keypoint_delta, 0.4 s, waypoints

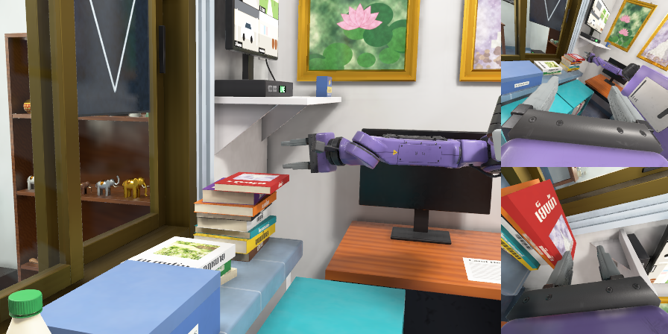R 98 154 1315, -82 13 56, -9 -99 10, 46. L 283 33 482, -25 7 97, 94 -21 26, 94. Camera 410, 0 14 99, 100 -1 0

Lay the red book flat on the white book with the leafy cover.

R520581526464472448475471436 L499500501
